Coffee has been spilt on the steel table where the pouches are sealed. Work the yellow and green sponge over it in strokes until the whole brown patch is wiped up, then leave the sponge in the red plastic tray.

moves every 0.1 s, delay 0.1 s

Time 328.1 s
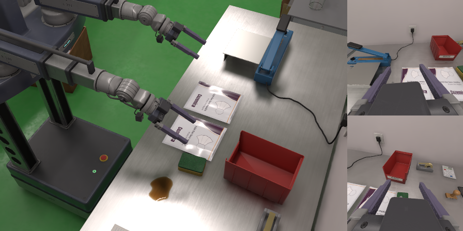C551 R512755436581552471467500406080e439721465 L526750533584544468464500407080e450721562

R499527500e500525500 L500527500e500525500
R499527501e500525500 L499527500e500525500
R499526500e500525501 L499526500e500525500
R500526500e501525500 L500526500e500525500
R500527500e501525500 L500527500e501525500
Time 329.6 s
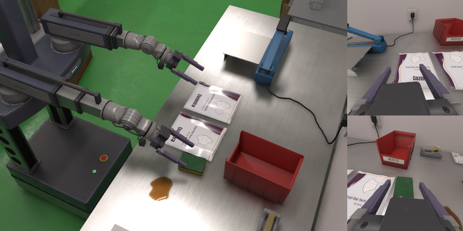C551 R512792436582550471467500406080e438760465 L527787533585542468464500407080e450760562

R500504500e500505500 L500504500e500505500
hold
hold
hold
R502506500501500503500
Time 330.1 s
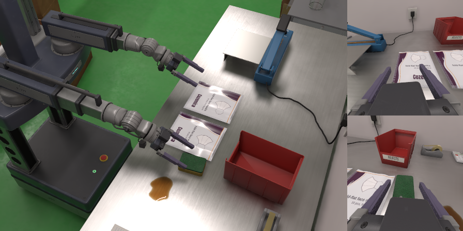C551 R512793436582550471467500406080e438761465 L527788533585542468464500407080e450761562

R505513499502500507500
R508519498503500510500
R509520497504501511500
R508519498504501510500
R506515499503500509500
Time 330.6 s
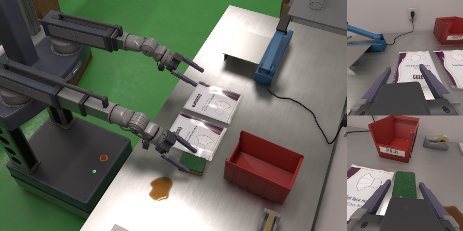C551 R515800435574561473466500406080e445761463 L527788533585542468464500407080e450761562

R503511499502500507500
R502507499502500505500
R501504500
hold
hold
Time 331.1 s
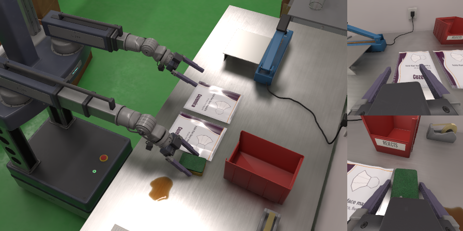C551 R516804435569568475466500406080e451761461 L527788533585542468464500407080e450761562

R500499500500500500467
hold
hold
hold
hold
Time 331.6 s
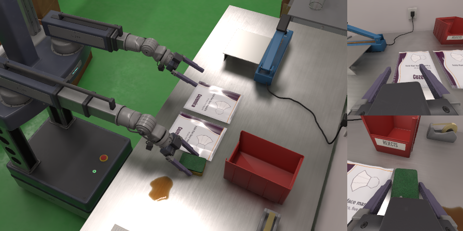C551 R517804435569569475466500406067e451761461 L527788533585542468464500407080e450761562

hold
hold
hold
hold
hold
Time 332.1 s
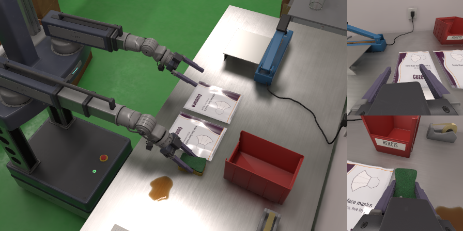C551 R516804435569568475466500406049e451761461 L527788533585542468464500407080e450761562

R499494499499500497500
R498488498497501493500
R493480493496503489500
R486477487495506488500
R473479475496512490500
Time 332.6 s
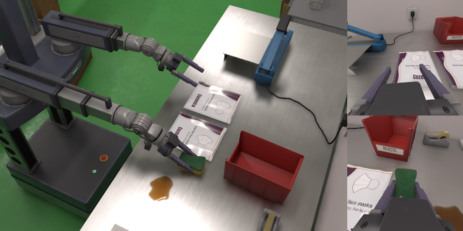C551 R514799433575559470463500407054e445761462 L527788533585542468464500407080e450761562

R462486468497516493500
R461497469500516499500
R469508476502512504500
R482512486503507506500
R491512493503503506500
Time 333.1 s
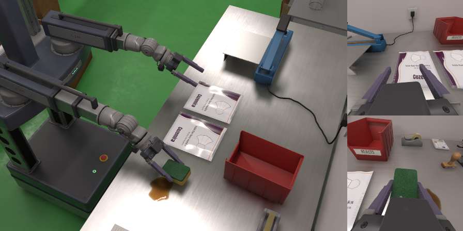C551 R500797421568557455445500416063e435761462 L527788533585542468464500407080e450761562

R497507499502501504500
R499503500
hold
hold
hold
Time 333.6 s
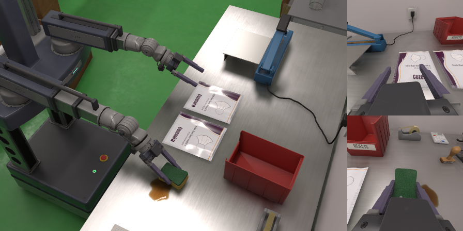C551 R498800420565562455444500417049e436761460 L527788533585542468464500407080e450761562

R499506501502500503500
R499512501504500506500
R499514501505500507500
R498511500504500506500
R494506494503500504500
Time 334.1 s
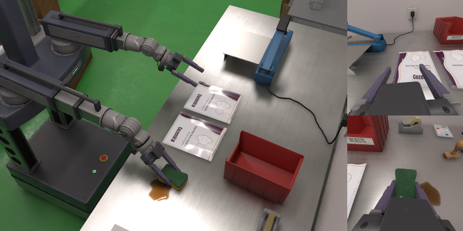C551 R498804421560569459444500417049e439761458 L527788533585542468464500407080e450761562

R490503486
R482501474
R476500464
R472500458
R472500458
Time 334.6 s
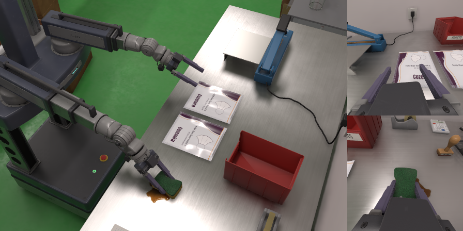C551 R490805409559570460444500417049e432761448 L527788533585542468464500407080e450761562

R474500468
R477500481
R486500499
R495500513
R509500528
